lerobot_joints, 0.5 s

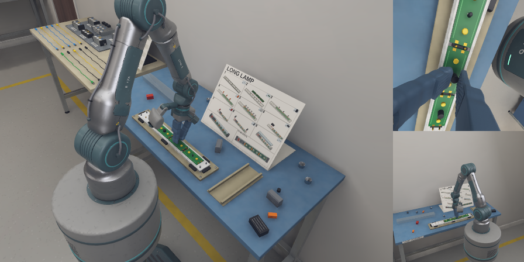R joints -10 26 131 5 36 -81, 370 74 54, -22 1 -98, -97 6 22, 12. Torso joints 200. Base. Camera -191 -643 853, 53 56 -64, 73 -68 1
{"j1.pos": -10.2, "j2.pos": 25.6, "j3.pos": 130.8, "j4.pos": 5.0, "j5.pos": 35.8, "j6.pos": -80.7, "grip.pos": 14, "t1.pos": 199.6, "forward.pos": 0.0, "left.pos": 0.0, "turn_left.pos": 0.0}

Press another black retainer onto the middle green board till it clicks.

{"j1.pos": -10.5, "j2.pos": 26.4, "j3.pos": 131.0, "j4.pos": 5.0, "j5.pos": 34.8, "j6.pos": -80.7, "grip.pos": 11, "t1.pos": 199.6, "forward.pos": 0.1, "left.pos": -0.1, "turn_left.pos": 0.0}
